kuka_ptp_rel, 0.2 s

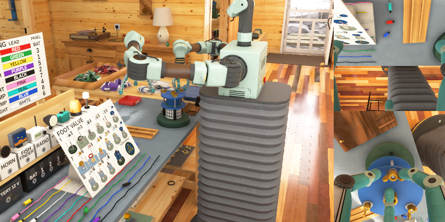R joints 80 54 -76 119 -134 120 80, 427 -261 982, 0 0 -100, -56 83 0, 35, tips 0 -25 147, 23 14 147, -22 13 147. L joints 96 30 -80 95 -130 128 -41, 512 135 1084, 0 0 -100, 48 -88 0, 142, tips 0 88 144, 76 -44 143, -76 -44 143. Torso joints 398. Base. Camera -235 1593 1601, 35 -86 -36, -93 -37 -1

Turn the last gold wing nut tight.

R: PTP_REL {A1 -3.34, A2 0.02, A3 4.47, A4 0.06, A5 -3.12, A6 3.50, A7 21.40}
L: PTP_REL {A1 0.00, A2 -0.03, A3 -0.02, A4 -0.06, A5 0.00, A6 0.00, A7 -0.02}
